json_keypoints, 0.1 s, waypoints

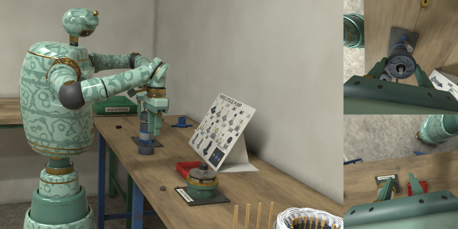R 421 -462 1064, -1 1 -100, -38 93 1, 42. L 403 133 994, 0 0 -100, 96 27 0, 72. Base. Camera 381 -1840 1412, 7 98 -20, 100 -6 5
{"right": {"points": [421.9, -462.7, 1183.6, 432.7, -490.7, 1063.3, 409.1, -433.0, 1063.9]}, "left": {"points": [402.5, 133.2, 1114.4, 447.1, 146.1, 994.4, 358.2, 120.8, 994.3]}, "base": [0.0, 0.0, 0.000]}

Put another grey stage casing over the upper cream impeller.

{"left": {"points": [404.5, 131.2, 1108.2, 446.1, 143.2, 988.2, 363.0, 119.2, 988.2]}, "base": [-0.2, 0.5, 0.000]}
